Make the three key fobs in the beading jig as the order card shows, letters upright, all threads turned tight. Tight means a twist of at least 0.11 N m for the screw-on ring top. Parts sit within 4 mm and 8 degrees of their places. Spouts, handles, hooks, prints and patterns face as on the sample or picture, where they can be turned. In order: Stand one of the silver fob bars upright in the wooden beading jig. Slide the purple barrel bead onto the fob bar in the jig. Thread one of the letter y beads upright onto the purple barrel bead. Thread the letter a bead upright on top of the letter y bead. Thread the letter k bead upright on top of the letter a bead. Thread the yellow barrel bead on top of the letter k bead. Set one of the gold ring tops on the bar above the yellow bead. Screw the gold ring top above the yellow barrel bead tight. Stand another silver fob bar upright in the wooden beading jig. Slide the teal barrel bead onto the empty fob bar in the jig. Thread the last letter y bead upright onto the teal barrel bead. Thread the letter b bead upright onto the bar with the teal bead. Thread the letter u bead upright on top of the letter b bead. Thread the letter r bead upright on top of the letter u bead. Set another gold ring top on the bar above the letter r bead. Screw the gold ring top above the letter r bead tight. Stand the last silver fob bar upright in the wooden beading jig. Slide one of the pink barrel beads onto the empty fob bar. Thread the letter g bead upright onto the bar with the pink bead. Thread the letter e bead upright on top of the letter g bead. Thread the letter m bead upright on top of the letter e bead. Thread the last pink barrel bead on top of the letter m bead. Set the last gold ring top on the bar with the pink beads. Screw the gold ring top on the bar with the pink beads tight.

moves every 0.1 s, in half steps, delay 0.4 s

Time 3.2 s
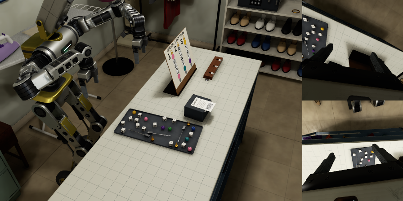C541 R420721530500600500528500596110e369678479 L478719597500600500528500596110e449674662

hold
B501500497
B502500490
B504500480
L500500498 B507500470
B510500461
R500500498 B512499452
L500500498 B513499444
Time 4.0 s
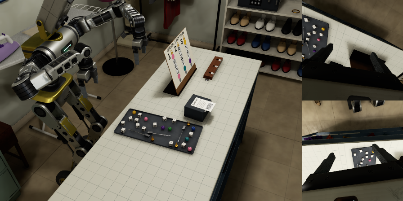C541 R419721528500600500530500595110e368678479 L479719594500600500530500596110e450674661

R498500498 L498500498 B514499437
R498500500 B516499431
B517499427
L500500498 B518499423
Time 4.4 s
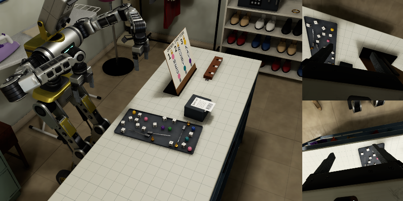C541 R413721519500600500542500591110e358678477 L480719577500600500541500591110e460674648

B519499421
B519499419
B518498420
B518498421
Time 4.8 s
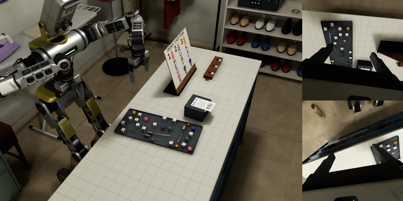C541 R400721505500600500560500580110e337678476 L478719547500600500560500580110e472674623

R498500500 B518499424
B517499429
B515499434
B514499440
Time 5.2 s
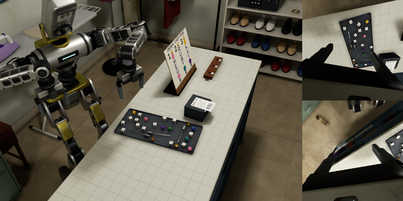C541 R381721493500600500578500563110e314678480 L468719515500600500577500563110e481674590

B512499447
R502500500 B510500456
L502500502 B508500465
B506500474
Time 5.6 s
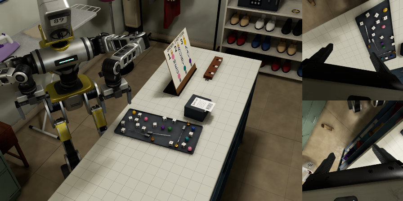C541 R364721487500600500589500545110e295678489 L453719490500600500589500546110e481674559

R502500500 B504500483
L502500500
R502500500
hold
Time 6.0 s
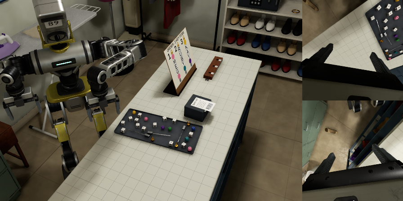C541 R353721485500600500594500534110e284678496 L442719477500600500594500534110e478674540

hold
hold
R516500503 L508504501498494500500
R533500508 L517510505496488499500
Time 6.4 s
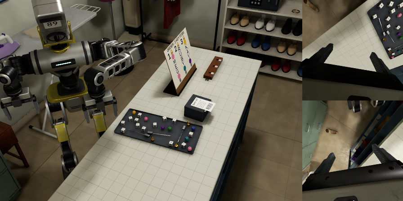C541 R352721485500600500595500532110e282678498 L440719475500600500595500532110e477674536

R549500511 L531518510494478497500
R559500513 L540524514494470497500
R563500514 L546526515493464497500
R564500514e559478479 L548526515493464497500
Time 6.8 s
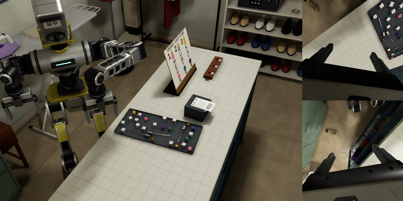C541 R354721485500600500595500532110e283678497 L441720476500600499594500535110e478674537

R564500514e561478481 L548526515493464495500
R563498514e560482483 L548526515493464493500
R562500516e562484485 L548526515493462493500
R563500514 L550526518493462493500
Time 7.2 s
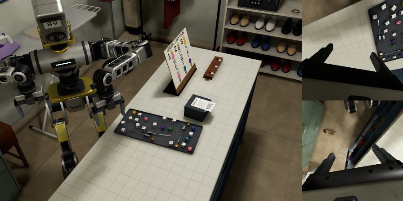C541 R366721488500600500595500532110e293674492 L450725479504600494583500556110e484676542

R553500512 L550526518495464493500
R539500509 L550528518495464493500
R520500504 L550528518496464491500
R506500501 L550526518496464491500
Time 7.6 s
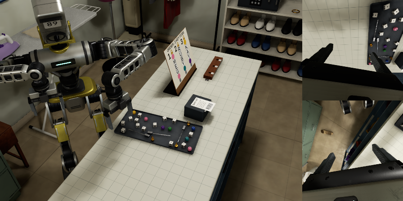C541 R380721492500600500595500532110e307670488 L461730482511599491564500577110e490677549

L550526518498464491500
L551526520498464491500
L551526520498464491500e508504514
L549526520498464491500
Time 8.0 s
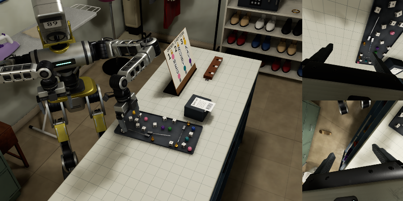C541 R387721493500600500595500532110e315669486 L472736486519598492541500591110e494680554

L549526520500462490500
L551528522500462490500
L551526522500464490500
L551526522501464492500
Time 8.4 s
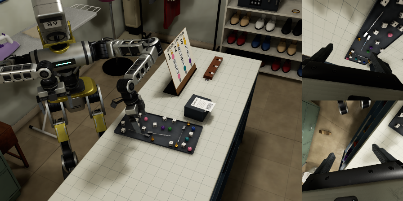C541 R387721493500600500595500532110e315669486 L483742490527596496515500599110e496682558

L551526522501464492500
L549528521502464490460
L548528523504464491460
L549526521504464491460
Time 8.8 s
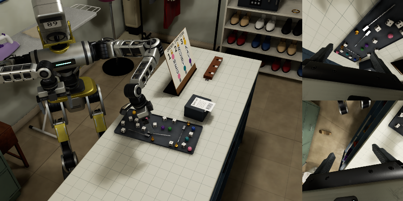C541 R387721493500600500595500532110e315669486 L494748495534594505487500599110e498684560

L551526522503464493460
L548526523503464493471
L548528523505464493500
L548526523505464493500
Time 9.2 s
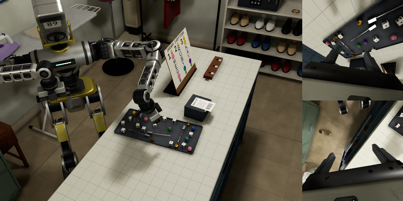C541 R387721493500600500595500532110e315669486 L504754500537592516460500592056e498687560

L548526523505464493500
L547526523507464493500
L547528523507464493500
L547528523507464493500
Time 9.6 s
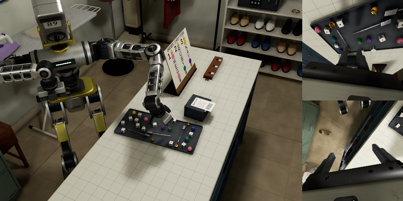C541 R387721493500600500595500532110e315669486 L515760505535589530436500577024e498690558

L547526523507464495500
L543524520507466495500
L532518514505474497500
L521512508504484499500
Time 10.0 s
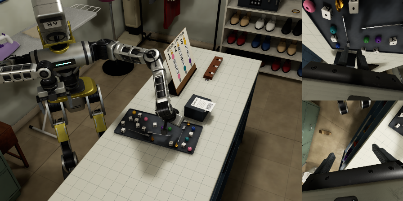C541 R387721493500600500595500532110e315669486 L526766510529585543417500556024e497695554

L511506504502492498500
hold
hold
L496514501
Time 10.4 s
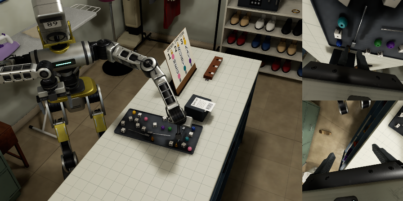C541 R387721493500600500595500532110e315669486 L534770514520582553407500536024e493703547

L493528503
L496536501
L498532500
L498520500
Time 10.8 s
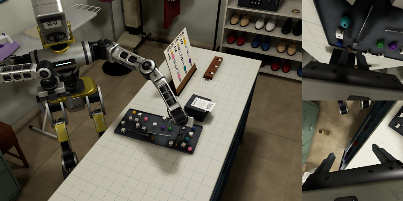C541 R387721493500600500595500532110e315669486 L534771514520582554406500534024e491704545

hold
hold
L500500500500500500476
hold
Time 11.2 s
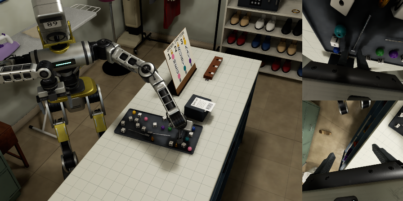C541 R387721493500600500595500532110e315669486 L533778515520582554406500535024e490708544

hold
hold
hold
hold
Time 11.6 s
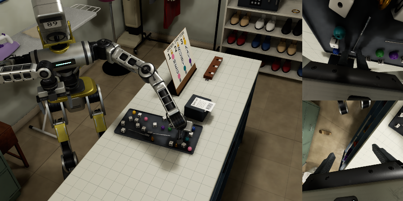C541 R387721493500600500595500532110e315669486 L533778514520582554406500535011e490709544

L500484500
L500466500498500500500
L504444501491496502500
L508432501485492505500
L512434500476490508500e528450544
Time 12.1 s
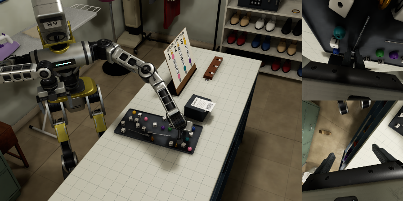C541 R387721493500600500595500532110e315669486 L533778514520582554406500535011e490709544

L513446498470488511500e529458552
L514454499468486510500e526470556
L513458496468486508500e523478553
L511462494468488508500e519480550
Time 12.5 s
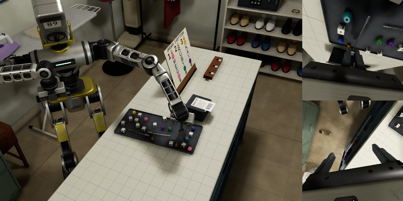C541 R387721493500600500595500532110e315669486 L534766514516587547405500531011e494701550

L508466491468490506500
L505474493477494504500
L503484494485496503500
L501492496
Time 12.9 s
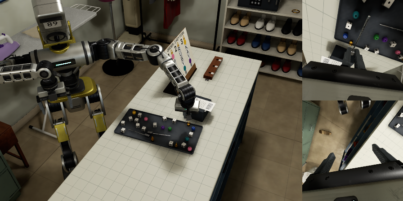C541 R387721493500600500595500532110e315669486 L537756514506596526402501522011e500694561

hold
L500500500500500500500
hold
L502500500
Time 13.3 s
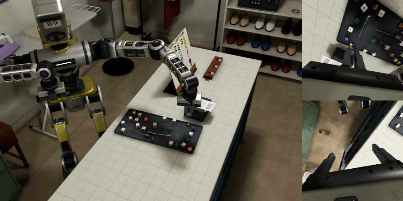C541 R387721493500600500595500532110e315669486 L538751512502599511401500517011e503691569

R500490500e500488502 L502490500e500492500
R500476500e500472502 L500474500e500476500
R500460500e500460500 L498460500e500460502
R500450500e500454500 L498450500e500452502
R500444500e500452502 L500444500e500450502
R500450500e500454502 L502450500e500456500
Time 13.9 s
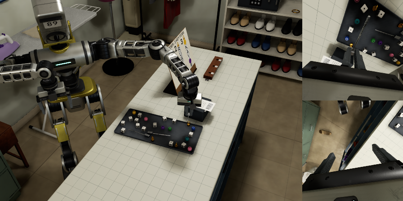C541 R387720493500600500595500532110e315668487 L539750512502599511401500517011e503691570

R500458500e500458500 L500458500e500460500
R500464500e500460498 L500464500e500460500
R500472500e500462498 L500472500e500460500
R500486500 L500486500
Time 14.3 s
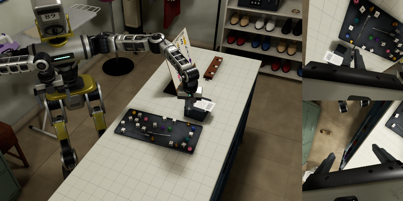C541 R387710493500600500595500532110e315658487 L538740512502599511401500517011e503681570

hold
hold
hold
hold
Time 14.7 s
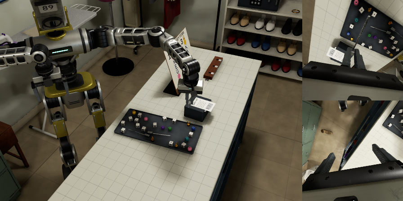C541 R387701493500600500595500532110e315649487 L539731512502599511401500517011e503672570

hold
B500500495
B500500485
B500500472
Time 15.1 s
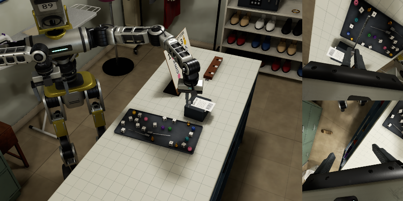C541 R387701493500600500595500532110e315649487 L538731512502599511401500517011e503672570

L498498498 B500500460
R498500500 B500500450
R498500500 L498500498 B500500441
R498500500 B500500434
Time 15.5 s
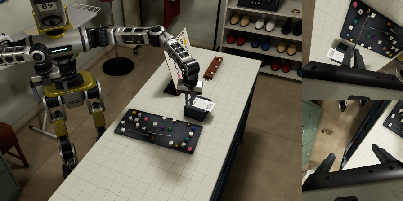C541 R386701493500600500595500530110e314649488 L537731509502599511402500519011e502672567

R498500500 B500500428
L498498500 B500500425
B500500423
B500500423
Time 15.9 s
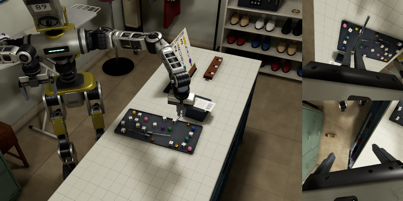C541 R372701492500600500599500516110e300649498 L525731486504599510406500533011e499672549

L500500500 B500500425
B500500429
B500500435
B500500442
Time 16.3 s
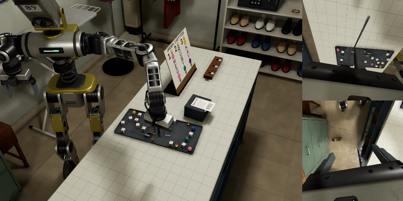C541 R352701495500600500600500494110e283649517 L499731455506599509415500553011e488671522

B500500451
L502500500 B500500462
B500500473
L504500501 B500500485
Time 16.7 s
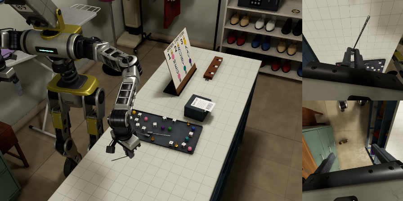C541 R333701502500600500596500472110e271649538 L468731431508599508429500570011e472671499

R502500498 L504500501 B498500495
B491500501
B481500501
B470500500
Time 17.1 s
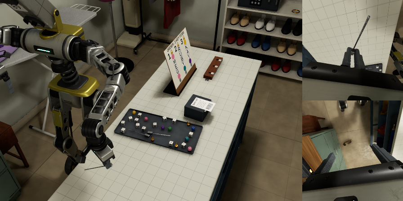C541 R323701508500600500592500461110e266649551 L449731421509599507438500578011e461672488

L501496504 B460500499
B451500499
B444500499
B439500499
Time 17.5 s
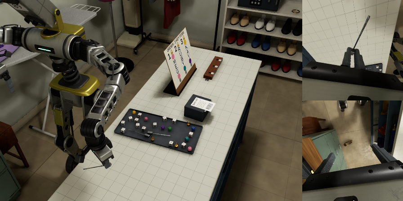C541 R325701511500600500592500460110e267649555 L450731424509599507438500579011e462672491

B436500499
B434500499
B433500499
B435500500
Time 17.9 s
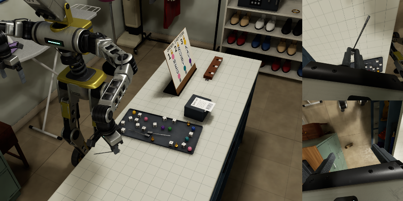C541 R333701530500600500592500460110e275649574 L458731442509599507439500579011e470672509

B438500500
B443500499
B450500499
B459500499
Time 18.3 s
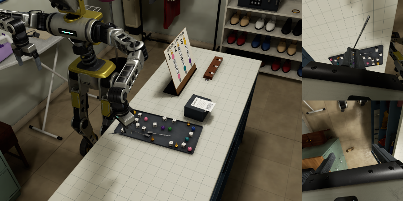C541 R344701557500600500591500459110e287649601 L469731469509599506439500579011e481672535

B468500500
L498502498 B478500500
B488500500
B496500504
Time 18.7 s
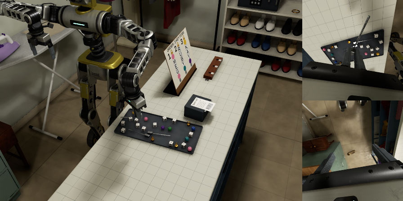C541 R354701580500600500591500459110e297649624 L479731492509599506439500579011e491672558

B500500515
B501500531
L504500501 B500500547
R504498501 L506500503 B500500559
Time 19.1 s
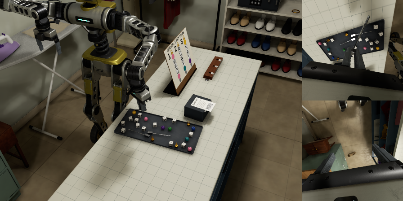C541 R358701590500600500591500459110e301649634 L483731502509599506439500579011e495672568

B500500566
L502500500 B500500568
B499500566
R500500500 B499500560
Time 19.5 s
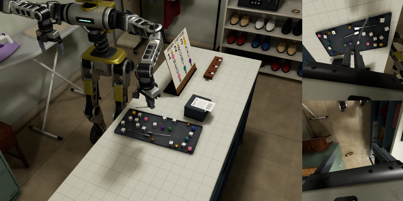C541 R364701585500600500594500467110e304649624 L496731508508599507433500574011e503672575

B500500549
B500500535
L496500497 B500500519
L496498497
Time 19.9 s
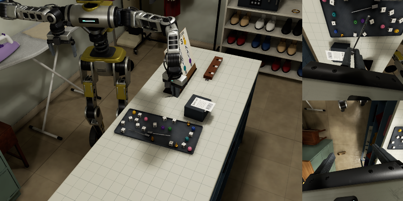C541 R382701578500600500599500487110e314648604 L526731529507599509419500559011e519672596

R496500501 L496498497
hold
R500500500
hold
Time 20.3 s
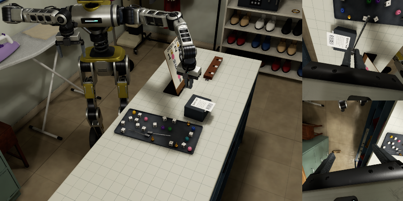C541 R392701575500600500600500498110e322648593 L541731543505599509413500549011e526672609

hold
hold
L508502501498494502500
L516506503495488503500
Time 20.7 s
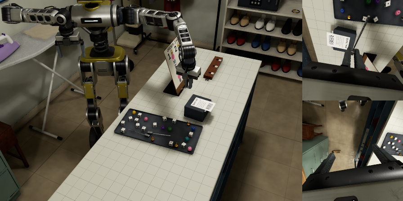C541 R391701575500600500600500498110e321649593 L540731542506599509413500549011e526672608

L529512508491480504500
L539516509485474505500
L547520511482468507500
L547520511482466507500
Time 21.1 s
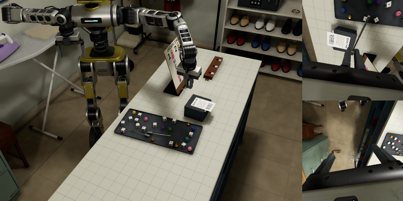C541 R391701575500600500600500498110e322649593 L542731542505600508412500547011e526672609

L549520511483466505500
L549522511481468503500
L550522514482468501500
L550522514482466501500
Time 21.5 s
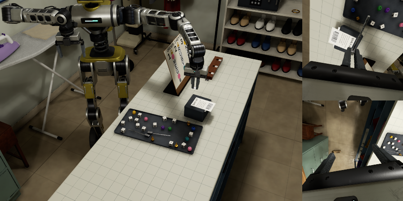C541 R391701575500600500600500498110e322649593 L550735545499600498404500527011e530674614

L548522513482466499500
L548522513482468499500
L550522518482468497500
L552522518482466497500
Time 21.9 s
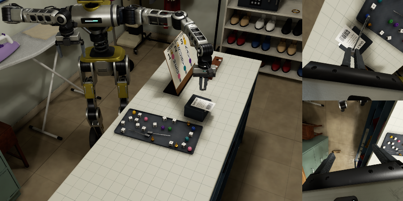C541 R391701575500600500600500498110e322649593 L561740547500599485400500503011e534677621

L551524520485466495500
L549524521485466495500
L548524523485466493500
L550522526483468493500
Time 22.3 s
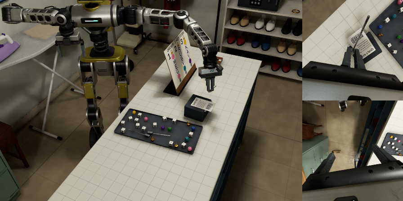C541 R391701575500600500600500498110e322649593 L572745551507596472403501478011e537679629

L550522528485468491500
L548522527487466492500
L545522529488466490500
L547522533488466490500
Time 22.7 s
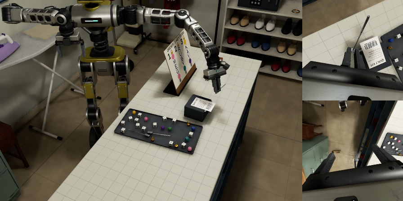C541 R391701575500600500600500498110e322649593 L582750555519591464412500453011e538681635

L546522537488464490500
L544522537490464488500
L541520540492466488500
L541520542492464488500
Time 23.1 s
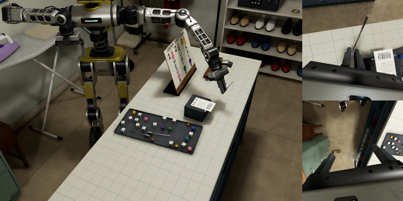C541 R391701575500600500600500498110e322649593 L593755562535586462426500433011e539682640

L538520546492464488500
L536518547494464487500
L535516551494464487500
L535516553494464489500
